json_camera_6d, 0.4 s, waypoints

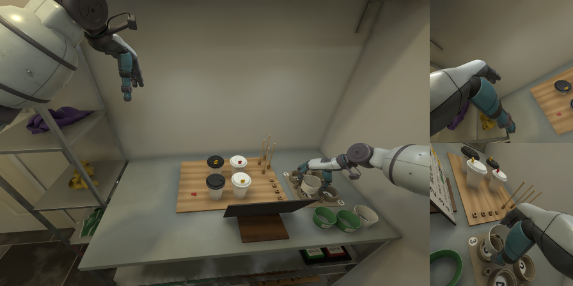R 471 191 828, 1 81 59, -74 -39 55, 75, tips 22 10 153, 34 104 155, 10 105 154. L -277 -185 576, 0 81 58, 12 58 -81, 119, tips 22 14 152, 30 -130 154, 6 -130 154. Base. Camera 748, 0 -81 -58
{"right": {"position": [0.471, 0.191, 0.828], "rotation": [-0.677, 0.438, -0.591, -0.736, -0.392, 0.553], "gripper": 0.075, "thumb": [0.022, 0.010, 0.153], "index": [0.034, 0.104, 0.155], "middle": [0.010, 0.105, 0.154]}, "left": {"position": [-0.277, -0.185, 0.576], "rotation": [0.993, -0.067, 0.097, 0.118, 0.580, -0.806], "gripper": 0.119, "thumb": [0.022, 0.014, 0.152], "index": [0.030, -0.130, 0.154], "middle": [0.006, -0.130, 0.154]}, "base": [0.000, 0.000, 0.000]}

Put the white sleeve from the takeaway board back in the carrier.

{"right": {"position": [0.475, 0.198, 0.831], "rotation": [-0.678, 0.437, -0.591, -0.735, -0.388, 0.556], "gripper": 0.074, "thumb": [0.021, 0.010, 0.153], "index": [0.034, 0.103, 0.155], "middle": [0.009, 0.105, 0.154]}, "left": {"position": [-0.277, -0.185, 0.577], "rotation": [0.993, -0.067, 0.098, 0.118, 0.579, -0.807], "gripper": 0.119, "thumb": [0.022, 0.014, 0.152], "index": [0.030, -0.130, 0.154], "middle": [0.006, -0.130, 0.154]}, "base": [0.000, 0.000, 0.000]}
